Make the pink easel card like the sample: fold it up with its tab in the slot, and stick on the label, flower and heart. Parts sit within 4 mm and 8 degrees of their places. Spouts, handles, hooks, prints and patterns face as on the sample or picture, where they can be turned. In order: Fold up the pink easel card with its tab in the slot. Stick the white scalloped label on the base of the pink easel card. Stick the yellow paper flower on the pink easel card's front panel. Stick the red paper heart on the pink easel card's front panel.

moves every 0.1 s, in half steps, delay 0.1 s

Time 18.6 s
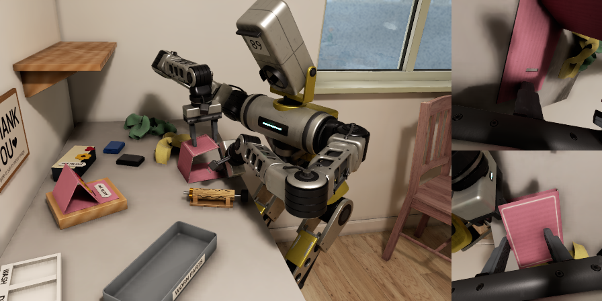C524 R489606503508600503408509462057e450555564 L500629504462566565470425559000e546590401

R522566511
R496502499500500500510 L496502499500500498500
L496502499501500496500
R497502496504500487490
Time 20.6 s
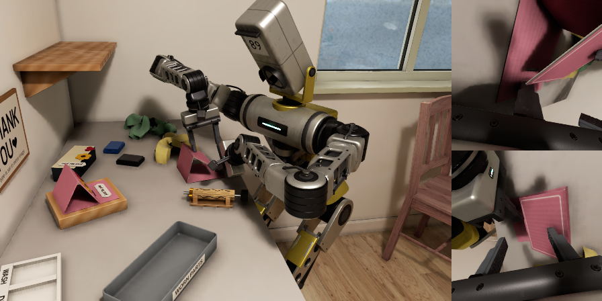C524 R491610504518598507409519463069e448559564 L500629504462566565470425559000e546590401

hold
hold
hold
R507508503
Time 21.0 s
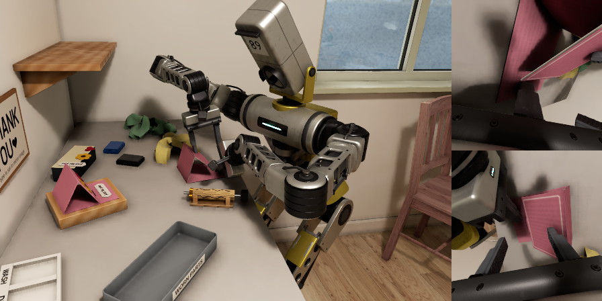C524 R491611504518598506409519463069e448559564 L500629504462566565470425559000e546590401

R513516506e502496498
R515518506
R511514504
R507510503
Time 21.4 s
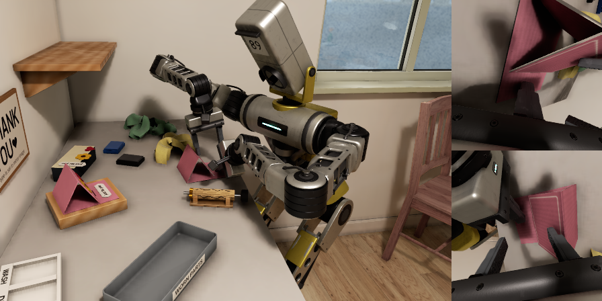C524 R494613505518598507409519463069e448559564 L500629504462566565470425559000e546590401

R502508502
R500506500
R498504500
R502498502
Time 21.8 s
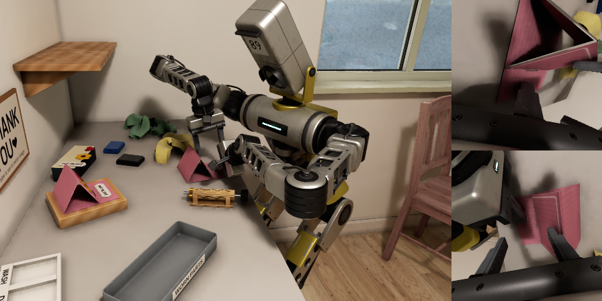C524 R495614505518598507409519463069e448559564 L500629504462566565470425559000e546590401

R507492505
R507492503
hold
hold
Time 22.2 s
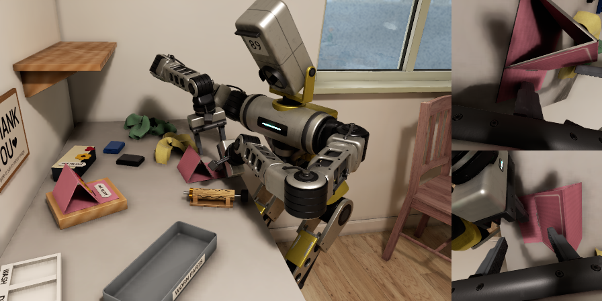C524 R496613506518598507409519463069e448558564 L500629504462566565470425559000e546590401

R500500500
R498496498500500500477
R485482492497500507500 L500496500
R469470484494500515500 L502488500
R454472478491500523500 L505476493
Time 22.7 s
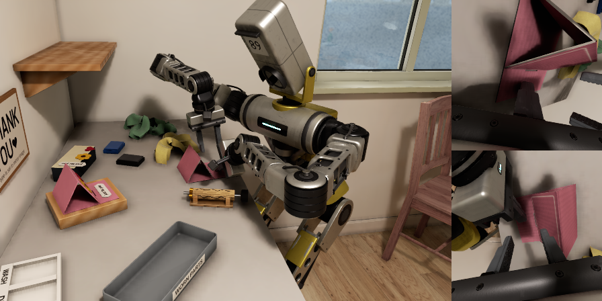C524 R492609504513599505408514463046e449557564 L500628504462566565469425559000e546589401

R446482476491500523500 L510470482
R453498481494500515500 L511472478
R466516487499500506489e498504502 L511480478
R483530492 L508488487
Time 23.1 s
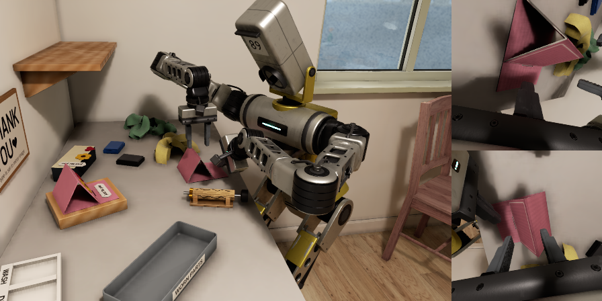C524 R483609500501600500407501463046e449556564 L502622500462566564470425559000e551585398

R493536497
R500536500
R500530500
R500520500
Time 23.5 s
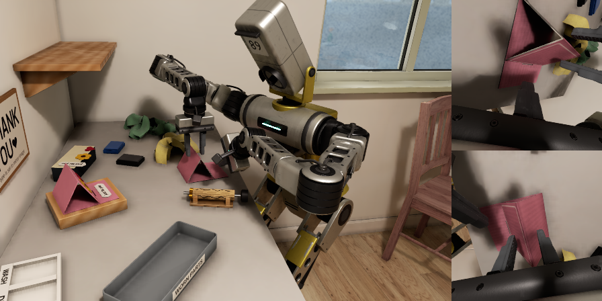C524 R482616500501600501407501462035e448559563 L503622499462566565470425559000e552585397

hold
hold
R500500500500500500489
hold
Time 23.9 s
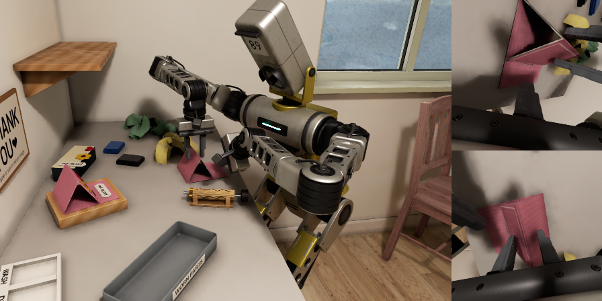C524 R482617500501600501407501462027e448559563 L503622499462566565470425559000e552585397

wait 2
R500500500500500500497
R500496500
R500492500500502500500
R497494494500508500500
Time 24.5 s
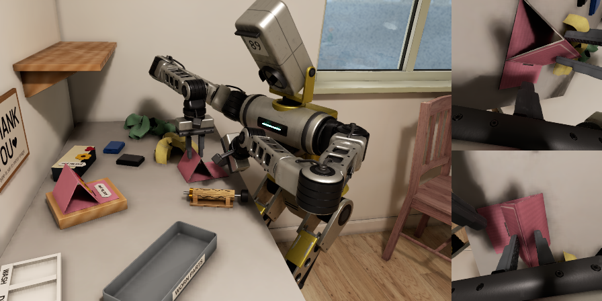C524 R482616500501600501407501463026e448559563 L503622499462566565470425559000e552585397

R492498487500514500500
R487500480500520500500
R484500476500524500500
R484500476500528500500
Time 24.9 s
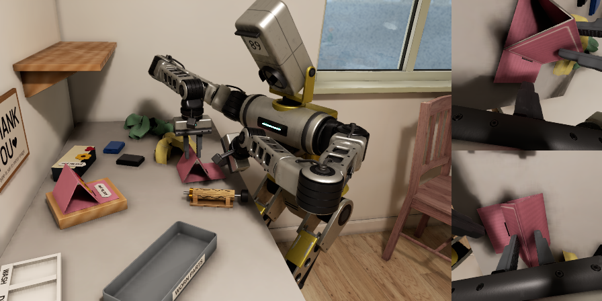C524 R479616496501600501403501476026e448558560 L503622499462566565470425559000e552585397

R482500474498530500500
R482500472498530500500
R482500472500530500500e501486480
R484500474500528500500
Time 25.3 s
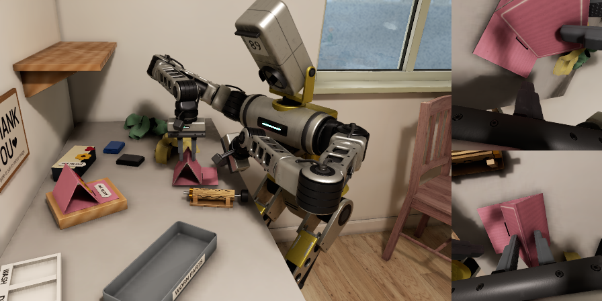C524 R476616490501600500400501499026e447557557 L503622499462566564470425559000e552585397

R484500476500526502500
R487502480500522500500
R489504483500518500500
R495506491
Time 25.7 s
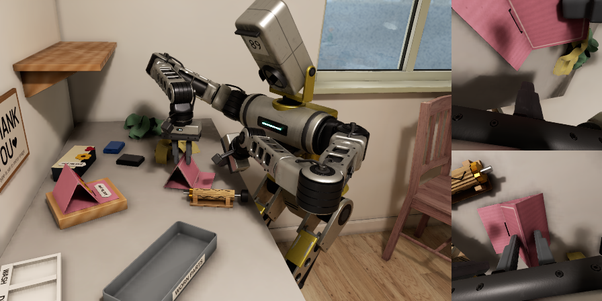C524 R473616485501600500401501516026e447556553 L503622499462566564470425559000e552585397

R497506496500502500511
hold
hold
hold
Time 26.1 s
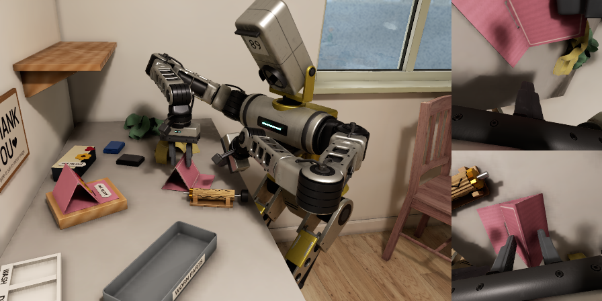C524 R472617485501600500401501517037e447556553 L503622499462566565470425559000e552585397

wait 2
R500482502 L490482487501496492500
R498466500 L480464471499492482500
R482456503500498500500 L470460458498488474500
R462460505500492502497 L465466453498484470500
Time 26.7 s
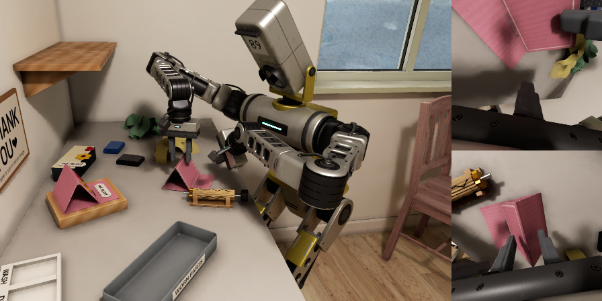C524 R471611485501600500401501516037e448554554 L499616494467571562458430557000e553580397

R447478510500480502500 L463474451499484468500
R441500509502468502500 L463478455499484468500
R441514509502464502500 L463482457499484466500
R447518510502464502500 L464484459499484466500
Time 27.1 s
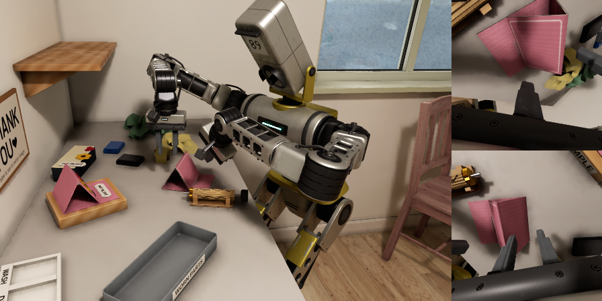C524 R459609487500600501400500496034e447558558 L491611483478578558435443551000e551577398

R453518509502464502500e498512512 L464484461499484468500
R456516506501464504500 L464486461497484468500
R458514506501464504500 L464486461497484466500
R461514508502464502500 L462486459497482466500
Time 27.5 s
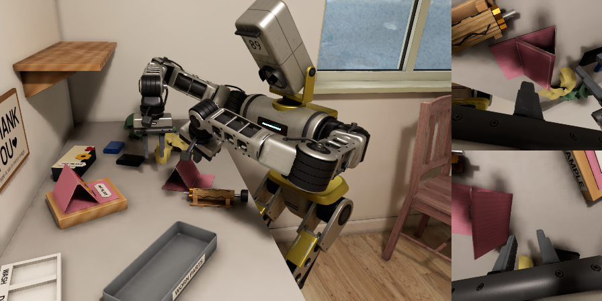C524 R449613489498600502405499469034e446561560 L483607475492583556418463543000e545574403

R462514505502464502500 L459486457499482468500
R462512505500462502500 L457486458499484468500
R460512506502462502500 L451486457497484468500
R460510506503464504500 L449486455498484472500
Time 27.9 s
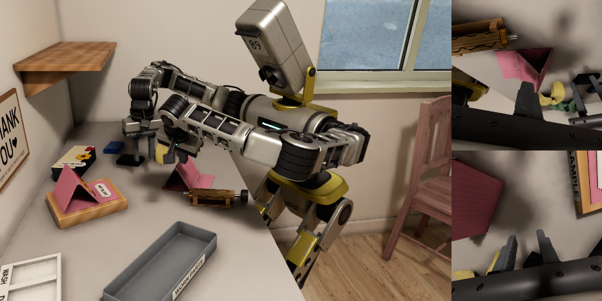C524 R441616490497600502417498444034e446564561 L474604466506583555406485532000e537571410

R462508503503464504500 L454488458499488478500
R462506503500464502500 L463490467500492484500
R460504502500464502500 L477494483499496492500
R460504502502464502500
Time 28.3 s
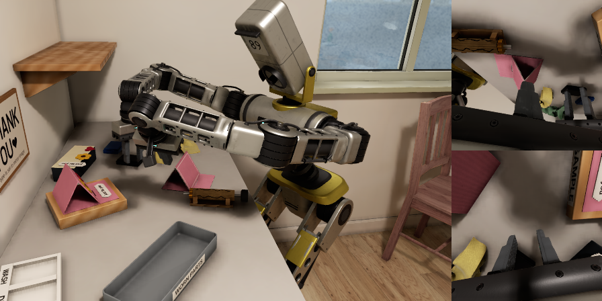C524 R432617491494600502435498424034e445566561 L466602459513582555404498526000e529570420

R460502500502464502500
R458500500502464502500e499498496
R455500498502464502500e499498492
R455498496501464504500e499500490
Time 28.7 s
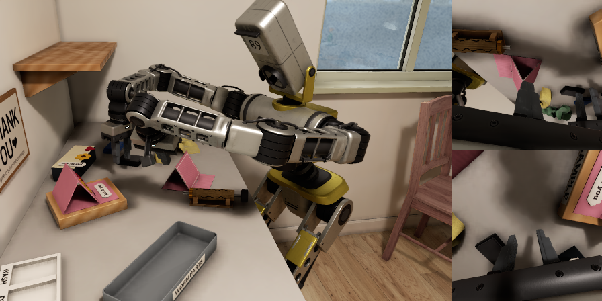C524 R423617491493600502458499409034e445567560 L466602459513583555403497526000e529570420

R453498495501464504500
R450494493502464502500
R444494492502462502500
R438494489500464502500
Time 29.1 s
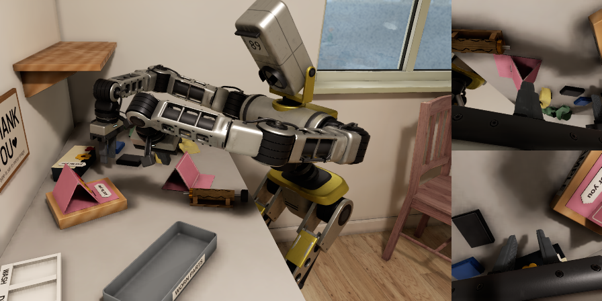C524 R412616489491600501484499401034e444567556 L466602459512583555403497526000e529570420

R427494482500474502500
R420494479500484502500
R430496480500492502500
R449498485
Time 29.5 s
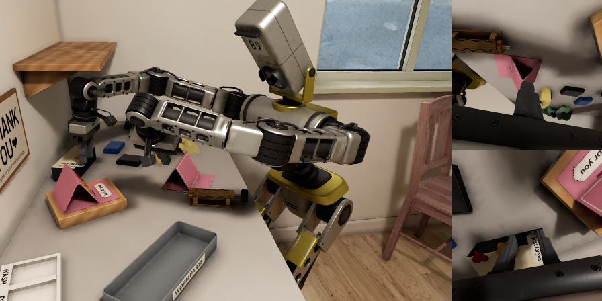C524 R396615486490600499498499400034e443568544 L466602459512583555403497526000e529570420

R474500490
R491500495
hold
hold
R496506501501500496500
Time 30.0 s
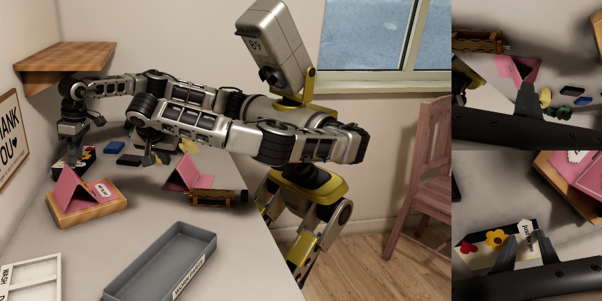C524 R393615484490599499498499400034e443568541 L466602459512583555403497526000e529570420

R494512499501498492500
R495514497501498492500
R498512498501500492500
R500508500501500494500
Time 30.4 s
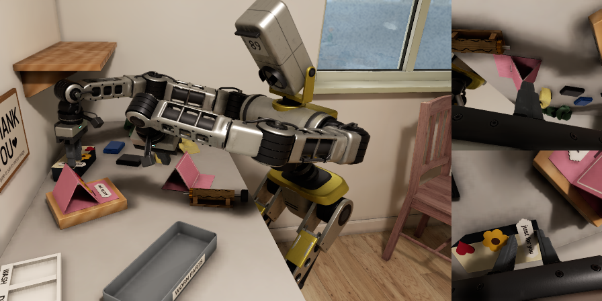C524 R392617484495600500498500400034e443570536 L466602459512583555403497526000e529570420

R500508500
hold
hold
R500502500502500500487
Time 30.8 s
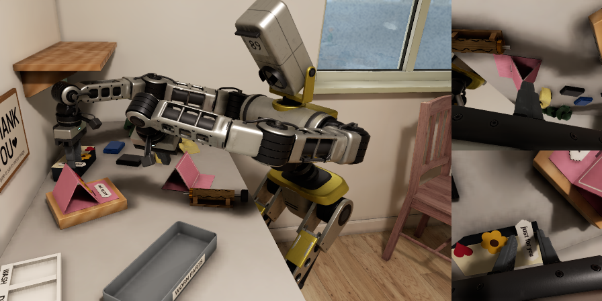C524 R392618484497600500499500400034e443571536 L466602459512583555403497526000e529570420

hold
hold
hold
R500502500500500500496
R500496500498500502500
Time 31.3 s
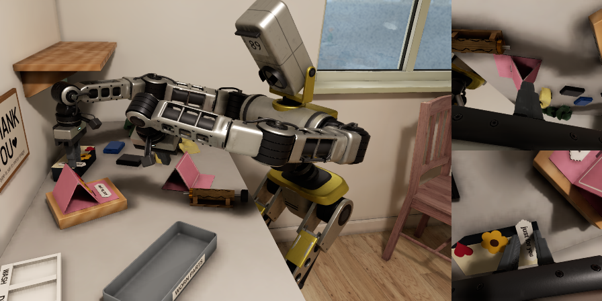C524 R392618484497600501499501400024e443571535 L466602459512583555403497526000e529570420

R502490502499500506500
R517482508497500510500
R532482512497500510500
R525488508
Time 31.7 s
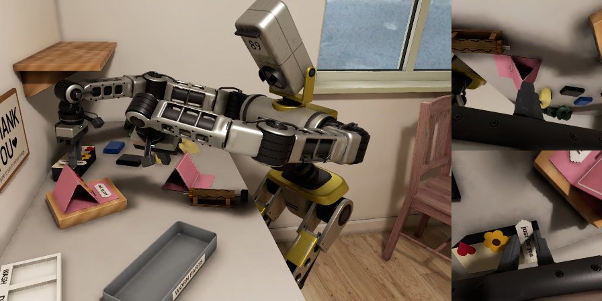C524 R394616485492600500499499400025e443568543 L466602459512583555403497526000e529570420

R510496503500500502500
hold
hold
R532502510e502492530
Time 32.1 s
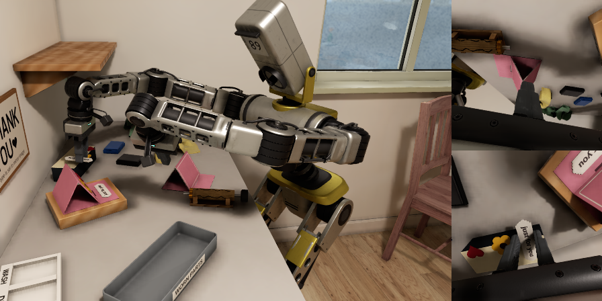C524 R397615486490599499499499400025e443568545 L466602459512583555403497526000e529570420

R565504519500502500500
R589504526498514498500
R598508524497526496500
R600508518500532498500
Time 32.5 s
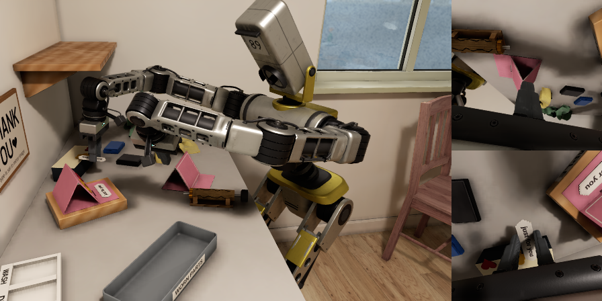C524 R411616490490599499492498400024e444567558 L466602459512583555403497526000e529570420

R595508512500536498500
R586506508497540496500
R579504503497540496500e506490511
R575498499499538496500
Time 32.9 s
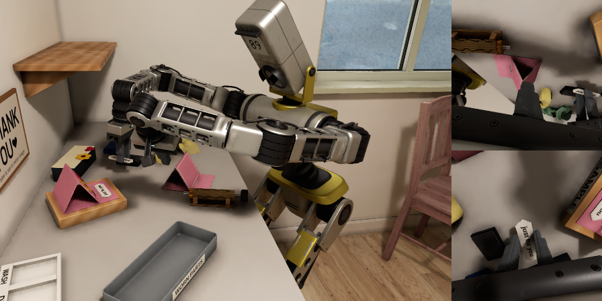C524 R431618492491600501465497406024e445567563 L466602459512583555403497526000e529570420

R570494496499538496500
R566490492497538496500
R563486491498538498500
R561482489498538498500
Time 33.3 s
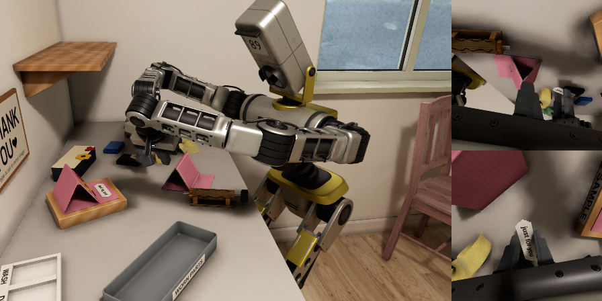C524 R445616491493600502440497420024e446564562 L466602459512583555403497526000e529570420

R559480487497538496500
R557476488497538496500
R557474488500538498500e507468481
R557472486500538498500
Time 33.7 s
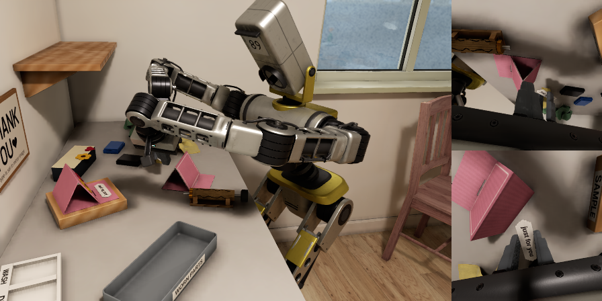C524 R458611489495600502420497440024e447559557 L466602459512583555403497526000e529570420

R557472486497538496500
R558474483497538496500
R560476483498538498500
R564486483498538498500
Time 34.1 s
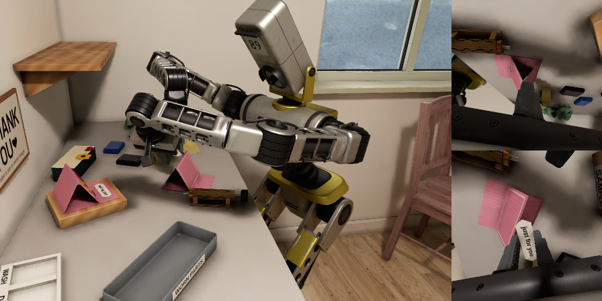C524 R471605485497600502406498465024e449552551 L466602459512583555403497526000e529570420

R566500482497538496500e515468467
R562524481497538496500
R554548482498538498500
R540570486498538498500
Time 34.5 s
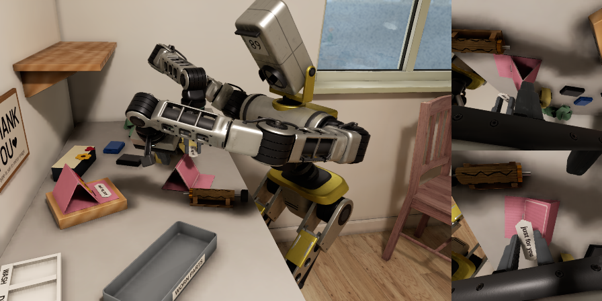C524 R484608481499600501400499492024e452547543 L466602459512583555403497526000e529570420

R527580490497536496500
R516572496497526496500
R506556499500516498500
R502530500500508500500
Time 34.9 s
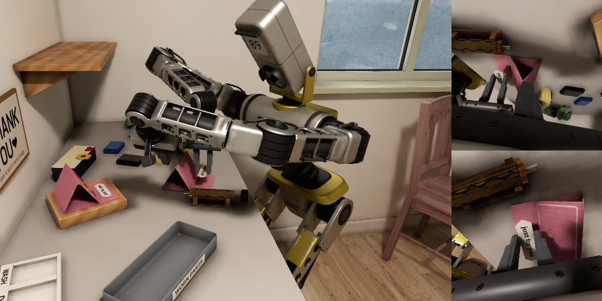C524 R490623480501600500401501515024e450550537 L466602459512583555403497526000e529570420

R500510498
hold
hold
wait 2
R498510500e502496500
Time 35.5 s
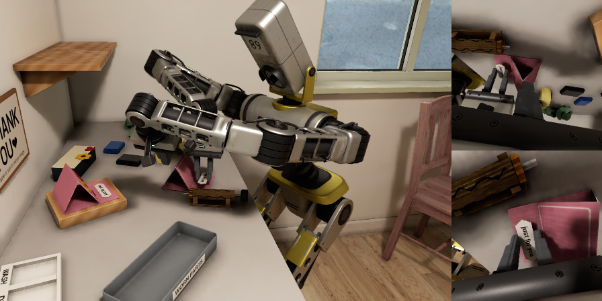C524 R490626479501600500401501517024e450551536 L466602459512583555403497526000e529570420

R498520502500502500500
R498522502
R500516500
R500510500
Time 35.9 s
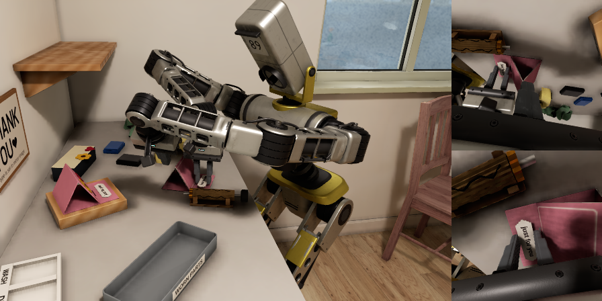C524 R489629480501600500402501518024e450551535 L466602459512583555403497526000e529570420

R500508500
hold
R500504500500500500510
R500502500500500500504
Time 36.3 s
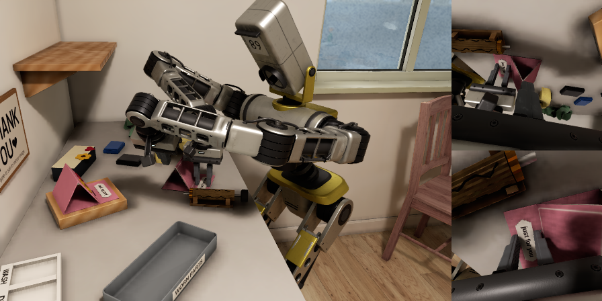C524 R489631480501600500402500518024e450552535 L466602459512583555403497526000e529570420

hold
hold
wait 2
R500496500
R500488502
